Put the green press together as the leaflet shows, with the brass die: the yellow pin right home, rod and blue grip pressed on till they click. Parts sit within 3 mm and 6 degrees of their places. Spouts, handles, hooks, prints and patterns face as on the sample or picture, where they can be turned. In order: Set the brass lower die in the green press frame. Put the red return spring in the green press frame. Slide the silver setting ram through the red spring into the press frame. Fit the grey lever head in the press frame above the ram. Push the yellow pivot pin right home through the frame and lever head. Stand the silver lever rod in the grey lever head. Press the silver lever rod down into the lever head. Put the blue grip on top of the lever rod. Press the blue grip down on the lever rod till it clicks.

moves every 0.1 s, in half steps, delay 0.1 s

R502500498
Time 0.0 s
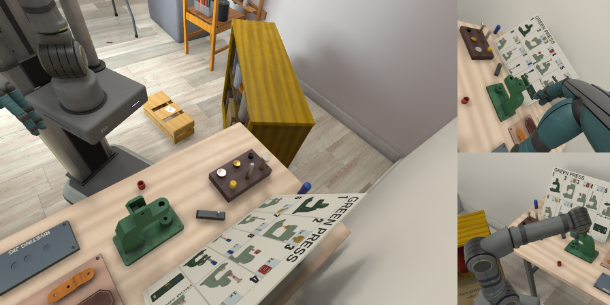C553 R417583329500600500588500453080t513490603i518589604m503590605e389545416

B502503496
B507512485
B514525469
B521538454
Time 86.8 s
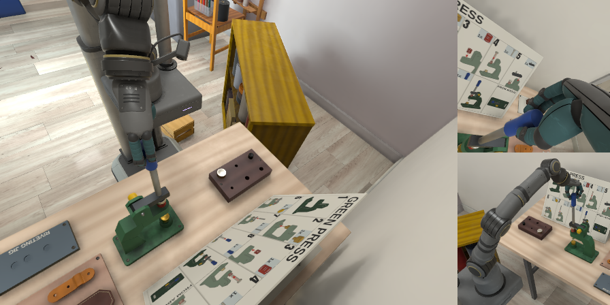C553 R476580312499600500513500401019t513524604i520554605m505556605e428552401

R500514500502500502500
R500516500
R500526500
R500534500
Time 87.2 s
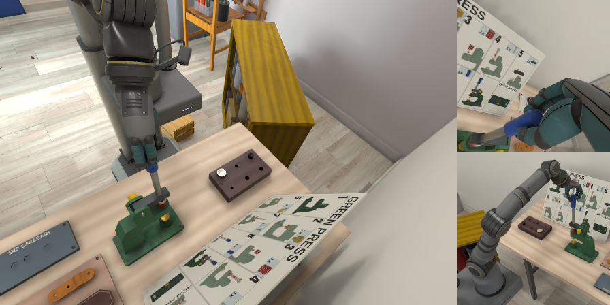C553 R476583313498600501512501401019t513524604i520554605m505556605e428552401

R500536498
R500534500
hold
R500512500
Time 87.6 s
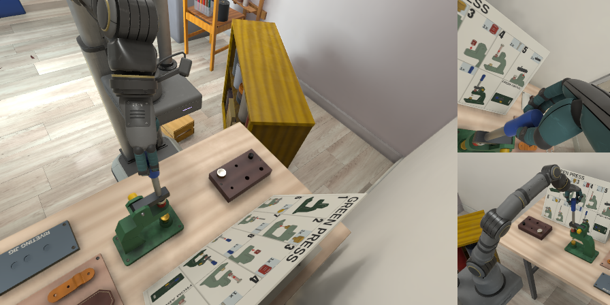C553 R476588313498600501512501401019t513524604i520554605m505556605e428552402

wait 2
R500502498t500505499m500497499
Rt500502500i500499500m500499500
Rt500499500i500501500m500501500
R500500498t500499500i500502500m500502500
Rt500498500i500502500m500502500
R500494500t500498500i500503500m500503500
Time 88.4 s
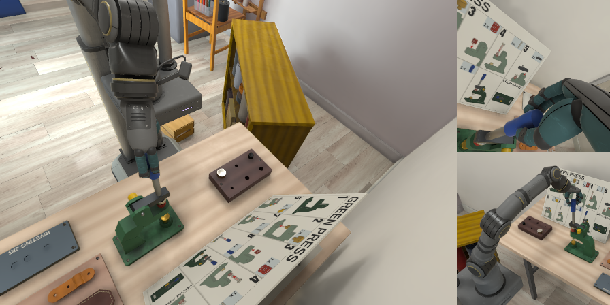C553 R476589312498600501512501401022t513522605i520556605m505557605e428552402

R500478500500500498500t500495500i500505500m500504500
R500460500i500505500
R500448500500500496500
R500446498m500501500
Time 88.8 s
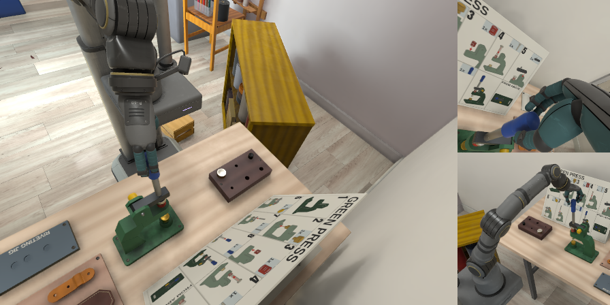C553 R476585313498600501512501401030t512518605i520561605m505561605e428552402

R500460500
R500476498
hold
hold
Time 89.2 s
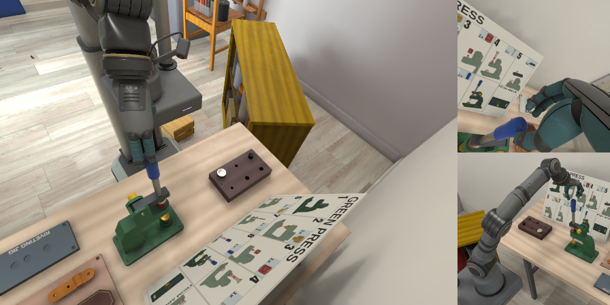C553 R476579313500600501513501401032t512517605i520562605m506562605e428552401

hold
R500500500t500504500i500497500m500497500
R500502500498500500500t500506500i500495500m500495500
Rt500506500
R500502500t500505500i500495500m500495500
